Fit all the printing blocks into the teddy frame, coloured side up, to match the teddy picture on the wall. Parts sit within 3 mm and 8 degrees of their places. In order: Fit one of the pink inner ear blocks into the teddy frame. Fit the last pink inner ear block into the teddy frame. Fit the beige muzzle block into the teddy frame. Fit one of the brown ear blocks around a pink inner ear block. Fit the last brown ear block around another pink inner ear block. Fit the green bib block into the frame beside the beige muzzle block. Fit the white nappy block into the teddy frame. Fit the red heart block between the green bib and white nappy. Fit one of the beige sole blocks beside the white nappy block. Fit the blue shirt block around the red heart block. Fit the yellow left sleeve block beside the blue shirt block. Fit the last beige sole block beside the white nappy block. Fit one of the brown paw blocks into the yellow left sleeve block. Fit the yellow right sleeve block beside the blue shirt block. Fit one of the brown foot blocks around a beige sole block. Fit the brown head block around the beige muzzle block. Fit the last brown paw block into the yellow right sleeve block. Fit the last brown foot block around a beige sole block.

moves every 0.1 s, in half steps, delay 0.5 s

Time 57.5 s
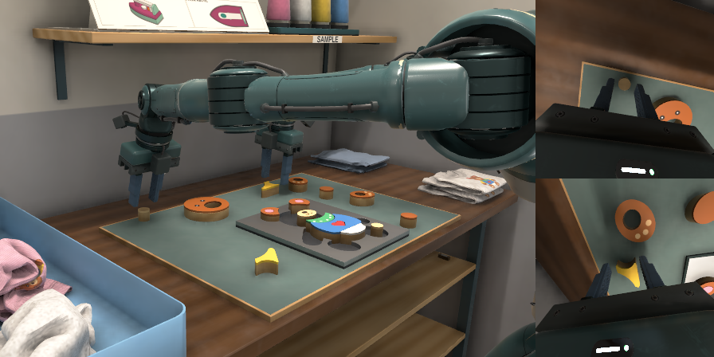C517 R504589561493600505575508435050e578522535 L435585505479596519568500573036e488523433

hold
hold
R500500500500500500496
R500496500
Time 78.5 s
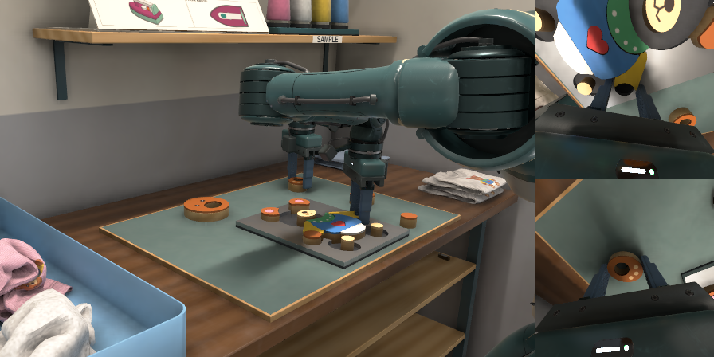C517 R519593567501600500551500414055e589523546 L545591505500600500482500598042e498524449

R520482461498530501500 L426490476500506500528
R530496439500546500500e541478528 L392498467500510500500
R537500420500560500500e542476523 L368500463500512500525
R538500408499568498500 L359500468500514500500
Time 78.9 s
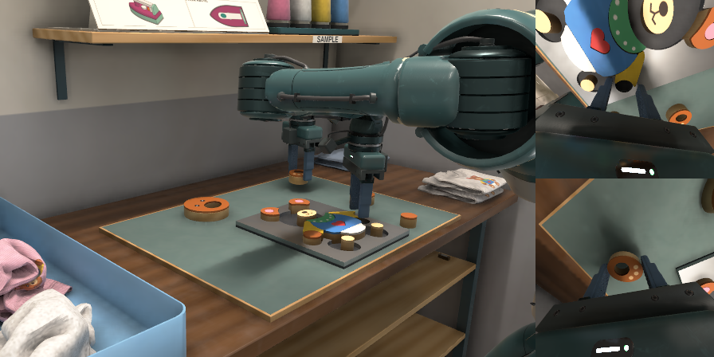C517 R520586567500600500550500413055e590520547 L544587504500600500482500598042e497522449

R535500400498570499500 L364502477500514500522
R531500393498570501500 L374500489500514500500
R526500388500572500500 L385500498501514502513
R520500382499572498500 L394500508499514502500
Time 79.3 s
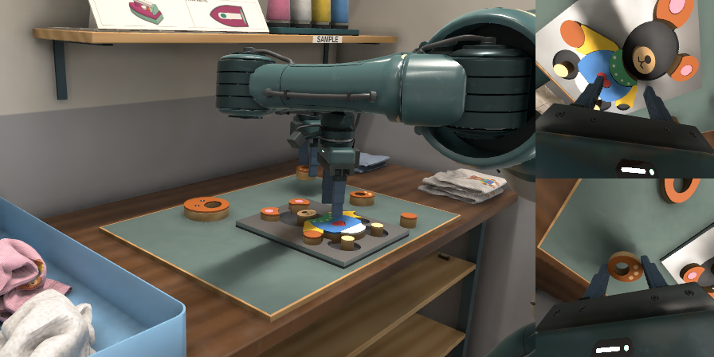C517 R524583557500600500525500403055e597515552 L526585499500600500488500599075e490519438

R515500379498570499500 L405502517498514501500
R510500376498570501500e455488474 L417502530500514500500
R506500371500572500500 L427500542501514502500
R502500364500572500500 L438500553501516502500
